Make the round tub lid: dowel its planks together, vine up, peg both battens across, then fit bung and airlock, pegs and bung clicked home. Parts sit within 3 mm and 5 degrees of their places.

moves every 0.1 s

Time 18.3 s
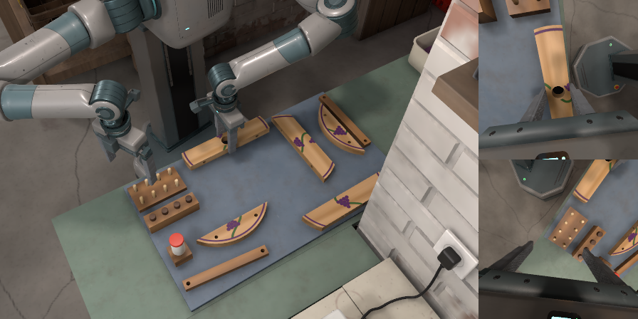C555 R431761426500600500584500446128e347700441 L491790470500600500448500586055e565697504

R552515479500510500500e549484462 L501506502
R566519473500512500489e563481456 L501504501500500499513
R574521470499514500500 L501501501500500500500
R578522469499515499490
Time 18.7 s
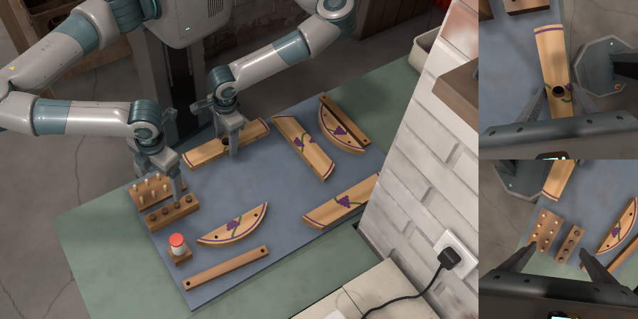C555 R452767417499600501576501435102e366695428 L491792470501600500449500586068e564698504

R577522470499515499500
R575522470499514499490e578499470
R571520472499513499500e572499477
R565519475499512499492 Le498498499
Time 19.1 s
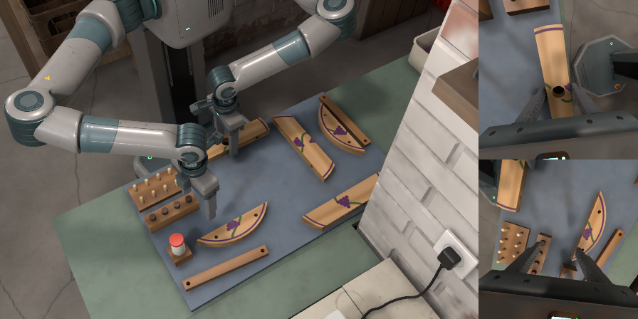C555 R477775407499600501564501423084e391693417 L491792470501600500449500586068e564698504

R557516478499511499500
R550513481499510499494
R542512484499508499500
R535509486499507499494
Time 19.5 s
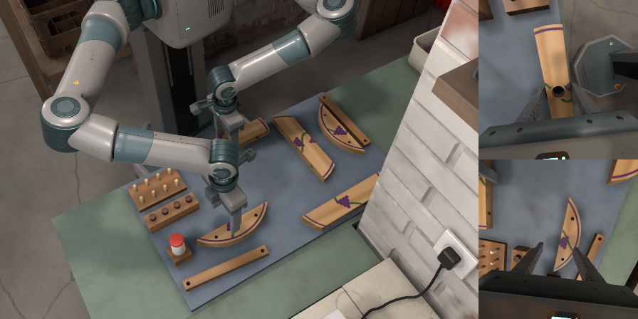C555 R493780400499600501556501417072e409694413 L491792470501600500449500586068e564697504

R528507489499505499500
R521505492499504499500
R513503496
hold
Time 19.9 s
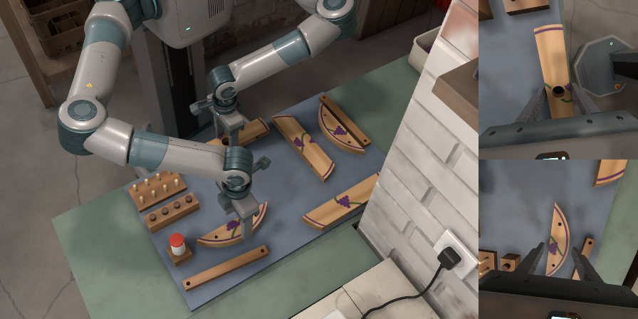C555 R499782397500600501552500415072e417696413 L491792470501600500449500586068e564697504

hold
hold
R500498501
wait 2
R499511500 L500486501
R499522500 L500473502
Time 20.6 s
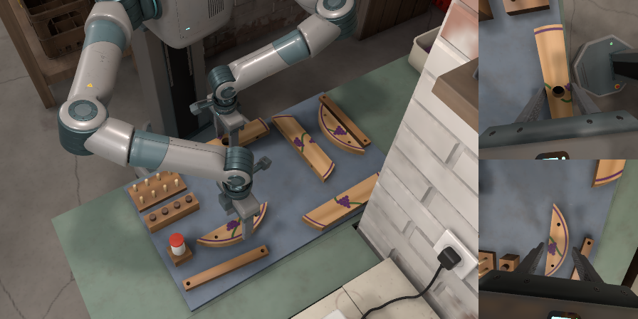C555 R500783397500600500552500415072e418696413 L491791470501600501449500586068e564697504

R499527500 L504460504500501500500
R500522501 L512456508500502500500
R500512501 L527461515500504500500
R500505502499500500472 L542470523500507500500
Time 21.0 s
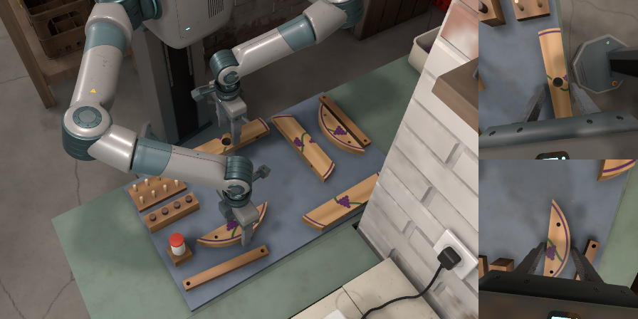C555 R499791397500600500552500415072e419700412 L495778471501600500450500587068e568688507

L556478531500509500500
L565483536500511500500
L570484538500512500500e559489558
L572485539500512500500e556490563
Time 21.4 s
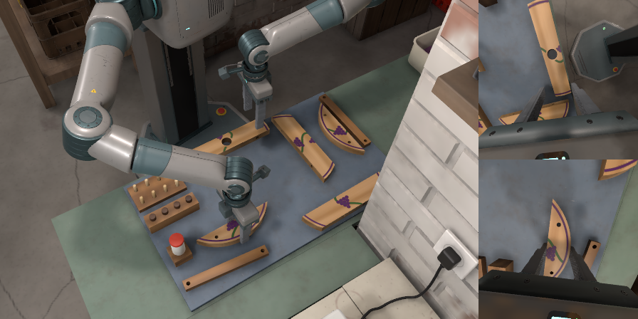C555 R499791397500600500552500415055e418700412 L514771482500600499461501592068e586684522

L572484540501512500500e553491568
R500497501 L571485540501512500500e549494571
R500486501 L569485539501512500500
R501474503500499500500 L566486537501511500500
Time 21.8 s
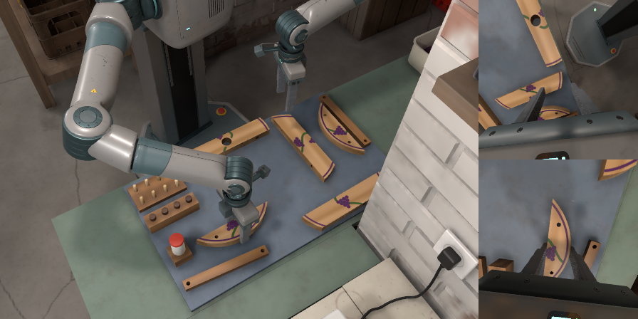C555 R499790397500600500552500415055e418700412 L538767494500600500474500597068e603681546

R506464509500493500500 L561487534500510499500
R512463517500485500500 L556488531500509499500
R521471527500475500500 L549489527500508499500e517501553
R527483536500468501500 L543491524501507499500e513500546
